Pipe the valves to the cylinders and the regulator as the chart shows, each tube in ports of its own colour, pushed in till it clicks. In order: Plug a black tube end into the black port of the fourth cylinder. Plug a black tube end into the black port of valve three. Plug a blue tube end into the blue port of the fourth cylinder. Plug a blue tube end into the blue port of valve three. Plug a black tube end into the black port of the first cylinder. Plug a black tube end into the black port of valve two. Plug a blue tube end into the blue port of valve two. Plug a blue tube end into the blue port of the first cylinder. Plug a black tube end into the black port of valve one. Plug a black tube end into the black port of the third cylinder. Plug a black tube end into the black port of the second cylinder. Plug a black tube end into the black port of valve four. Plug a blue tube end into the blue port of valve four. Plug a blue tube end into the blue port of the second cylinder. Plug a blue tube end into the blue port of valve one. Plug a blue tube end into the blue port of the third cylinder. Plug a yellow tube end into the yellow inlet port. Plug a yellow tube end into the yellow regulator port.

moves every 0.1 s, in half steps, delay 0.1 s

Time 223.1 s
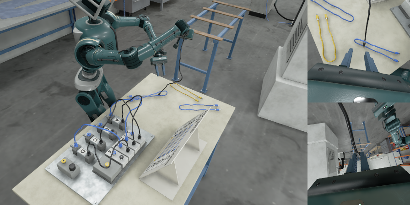C541 R557644570523563575404500529011e485636491 L529725586524574438407500464035e490673689

R496432515494506501500e498454532 L484484526500494500500
R497436513496504502500e498454534 L486484527500494500500
R498436512496504502500 L486484527500494500500
R498438512496506502500 L487484526500494500500
R497444513496506502500 L488486521500494500500
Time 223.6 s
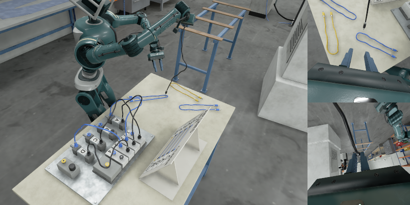C541 R556627573525566571406500534011e485625501 L525720593528574439409500458035e485670696

R497456513497504500500 L489490520500494500500
R496476517497502500500 L491496518
R494492526 L491500518500496500500
R493498541 L488502524500492500500
R490500554 L485502532502490501500
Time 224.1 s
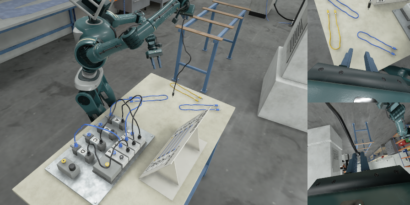C541 R555621580526567569407500536011e485621507 L522719598531574441411500454035e480670701

R488500560 L484502536500488500500
R488500560e500488528 L484504536500488500500
R490502554 L485504532500490500500
R491510547 L487504526500492500500
R495524532 L495508516500494500500
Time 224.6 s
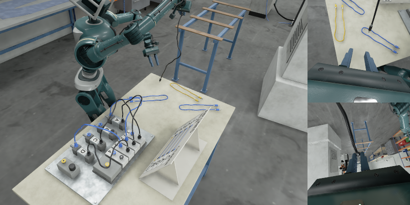C541 R552621595527567569407500536011e486619515 L518720607537574444416500445035e472670708

R500540516 L502510507500494500500e498496503
R507556498 L507514495e509502492
R509564489 L512514489502496501500e517508485
R508566486 L513514487e517512485
R507564488 L512514489500496500500e513508490
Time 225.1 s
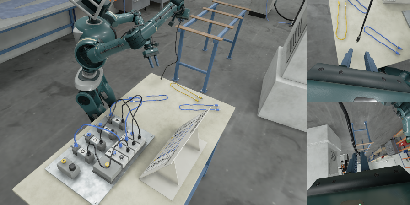C541 R554636595527567569407500536011e488625508 L520723606539575446419500442035e474672706

R507564491 L512514489
R507566491 L512514489500498500500
R509568489 L513514487500498500500
R508566486e502524478 L513514487500496500500
R507562488 L512514489
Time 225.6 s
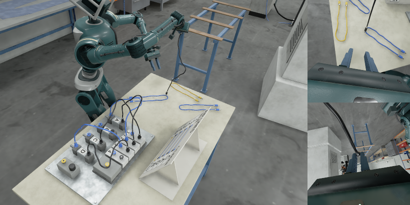C541 R556654592527567569407500536011e490632502 L524727603540574447420500440035e478674703

R506556489 L510512490500498500500
R505544494 L508508493
R504530495 L507506495500498500500
R501514498
R501504498
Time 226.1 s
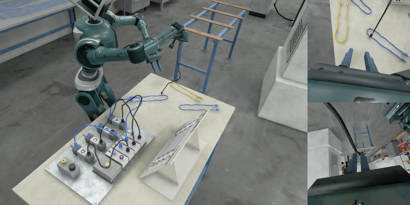C541 R557664590526567569407500536011e490637499 L526729601541574447421500438035e480676700

R500500500
hold
hold
hold
hold
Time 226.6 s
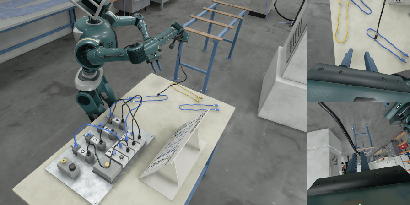C541 R557664590526567569407500536011e490637499 L526729601541574447421500438035e480676701

hold
hold
hold
hold
hold
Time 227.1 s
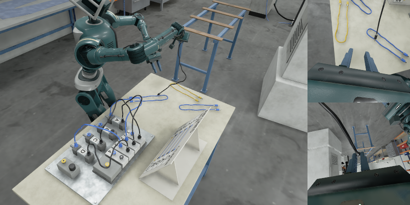C541 R557664590526567569407500536011e490637499 L526729601541574447421500438035e480676701

hold
hold
hold
hold
hold
